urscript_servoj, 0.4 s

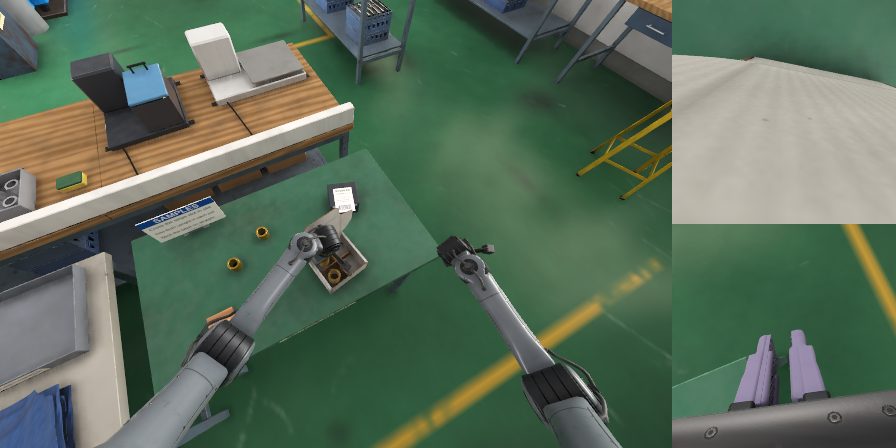R joints 16 31 -29 72 -9 -77 -72, 510 -440 895, 14 -52 -84, -97 -24 -1, 16. L joints 29 -1 -35 56 -30 -76 100, 529 46 889, 12 10 -99, 61 -79 -1, 44. Torso joints 631. Base. Head 0 63. Camera 223 0 1744, 45 0 -89, 0 -100 0
servoj([0.2824, 0.5361, -0.5061, 1.2507, -0.1620, -1.3442, -1.2566]) # right
rq_move(212) # right
servoj([0.5000, -0.0202, -0.6176, 0.9830, -0.5290, -1.3331, 1.7460]) # left
rq_move(136) # left
set_torso([0.631])
set_base([0.000, 0.000, 0.0000])
set_head([0.0002, 1.0994])

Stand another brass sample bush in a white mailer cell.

servoj([0.2830, 0.5357, -0.5058, 1.2496, -0.1622, -1.3437, -1.2569]) # right
servoj([0.5350, -0.0344, -0.6827, 0.8405, -0.4520, -1.2144, 1.7149]) # left
rq_move(163) # left
set_base([0.000, 0.000, 0.0001])
set_head([-0.0010, 1.0994])
